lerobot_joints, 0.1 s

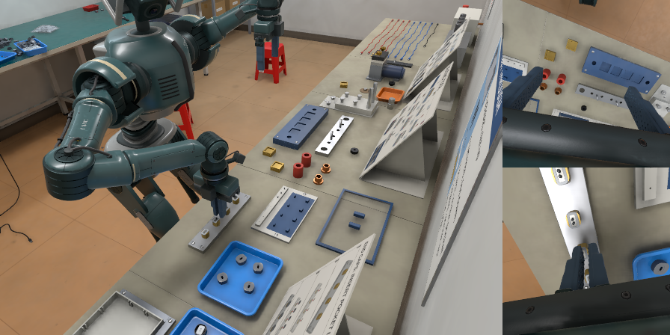R joints 89 63 -103 124 -98 79 -22, 366 -248 54, 0 1 -100, 99 -13 0, 8. L joints 119 47 -84 115 120 -105 74, 344 172 321, 0 0 -100, 0 100 0, 110. Torso joints 355. Base. Camera 740 -846 725, -33 73 -60, 92 40 -3
{"right_j1.pos": 89.1, "right_j2.pos": 63.3, "right_j3.pos": -102.9, "right_j4.pos": 123.5, "right_j5.pos": -97.6, "right_j6.pos": 78.5, "right_j7.pos": -21.8, "right_grip.pos": 7, "left_j1.pos": 119.1, "left_j2.pos": 47.1, "left_j3.pos": -84.1, "left_j4.pos": 115.4, "left_j5.pos": 120.5, "left_j6.pos": -105.0, "left_j7.pos": 73.6, "left_grip.pos": 100, "t1.pos": 355.0, "forward.pos": 0.0, "left.pos": 0.0, "turn_left.pos": 0.0}

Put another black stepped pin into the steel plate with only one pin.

{"right_j1.pos": 91.1, "right_j2.pos": 55.2, "right_j3.pos": -103.4, "right_j4.pos": 118.3, "right_j5.pos": -95.1, "right_j6.pos": 78.4, "right_j7.pos": -19.2, "right_grip.pos": 8, "left_j1.pos": 119.4, "left_j2.pos": 46.9, "left_j3.pos": -83.9, "left_j4.pos": 114.8, "left_j5.pos": 120.8, "left_j6.pos": -105.4, "left_j7.pos": 73.4, "left_grip.pos": 100, "t1.pos": 351.4, "forward.pos": 0.0, "left.pos": 0.0, "turn_left.pos": 0.0}
